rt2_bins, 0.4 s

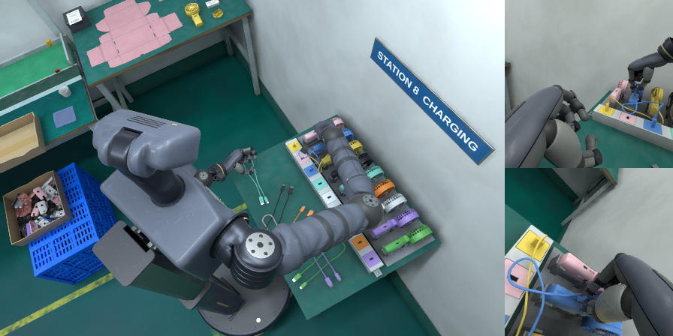R 621 -36 92, 18 -9 -98, 51 86 1, 0, tips 12 39 125, 16 54 126, 6 45 63, -10 43 56, -22 42 51. L 373 105 108, 53 -58 -62, -84 -41 -35, 11, tips 17 -29 107, 17 -66 108, 7 -43 74, -10 -40 66, -21 -40 60. Base. Camera 19 -386 1224, 26 39 -88, 65 -75 -14

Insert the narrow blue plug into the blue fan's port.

0 127 127 125 128 128 112 255 129 137 121 130 119 121 128 128 127 128 128 128 128 128 128 128 128 128 128 128 128 226 128 128 128 128 128 128 128 128 128 128 128 128 128 128 128 128 128 128
